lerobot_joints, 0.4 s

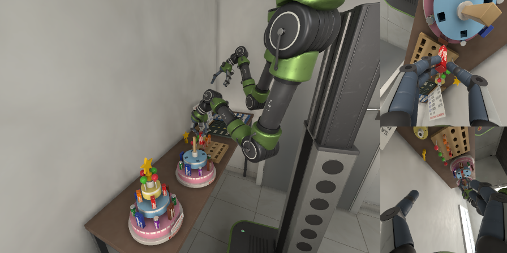R joints 57 16 131 -132 107 19, 409 -439 1262, 31 54 -79, -87 50 0, 100, tips 0 -59 146, 12 58 147, -12 58 147. L joints -45 6 108 -29 -85 -118, 444 -95 1045, 5 -22 -98, 96 29 -2, 9, tips 0 13 145, 12 -13 146, -12 -13 147. Torso joints 785. Base. Camera 172 773 1514, 32 -85 -42, -94 -34 -5
{"right_j1.pos": 56.7, "right_j2.pos": 15.5, "right_j3.pos": 130.5, "right_j4.pos": -131.8, "right_j5.pos": 107.4, "right_j6.pos": 19.1, "right_grip.pos": 79, "right_thumb_x.pos": 0.0, "right_thumb_y.pos": -58.9, "right_thumb_z.pos": 145.7, "right_index_x.pos": 11.5, "right_index_y.pos": 57.9, "right_index_z.pos": 146.7, "right_middle_x.pos": -11.5, "right_middle_y.pos": 57.9, "right_middle_z.pos": 146.7, "left_j1.pos": -45.3, "left_j2.pos": 5.9, "left_j3.pos": 108.4, "left_j4.pos": -28.7, "left_j5.pos": -84.8, "left_j6.pos": -117.9, "left_grip.pos": 7, "left_thumb_x.pos": 0.0, "left_thumb_y.pos": 13.2, "left_thumb_z.pos": 144.9, "left_index_x.pos": 11.5, "left_index_y.pos": -12.9, "left_index_z.pos": 146.3, "left_middle_x.pos": -11.5, "left_middle_y.pos": -13.2, "left_middle_z.pos": 146.6, "t1.pos": 785.5, "forward.pos": 0.0, "left.pos": 0.0, "turn_left.pos": 0.0}

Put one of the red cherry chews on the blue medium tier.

{"right_j1.pos": 56.7, "right_j2.pos": 15.6, "right_j3.pos": 130.5, "right_j4.pos": -131.8, "right_j5.pos": 107.4, "right_j6.pos": 19.1, "right_grip.pos": 79, "right_thumb_x.pos": 0.0, "right_thumb_y.pos": -59.5, "right_thumb_z.pos": 145.7, "right_index_x.pos": 11.5, "right_index_y.pos": 57.5, "right_index_z.pos": 147.0, "right_middle_x.pos": -11.5, "right_middle_y.pos": 57.6, "right_middle_z.pos": 147.0, "left_j1.pos": -32.5, "left_j2.pos": -3.8, "left_j3.pos": 127.2, "left_j4.pos": -11.9, "left_j5.pos": -83.7, "left_j6.pos": -145.8, "left_grip.pos": 0, "left_thumb_x.pos": 0.0, "left_thumb_y.pos": 4.4, "left_thumb_z.pos": 141.3, "left_index_x.pos": 11.5, "left_index_y.pos": -6.7, "left_index_z.pos": 144.1, "left_middle_x.pos": -11.5, "left_middle_y.pos": -5.4, "left_middle_z.pos": 143.8, "t1.pos": 785.4, "forward.pos": 0.1, "left.pos": -0.1, "turn_left.pos": 0.0}
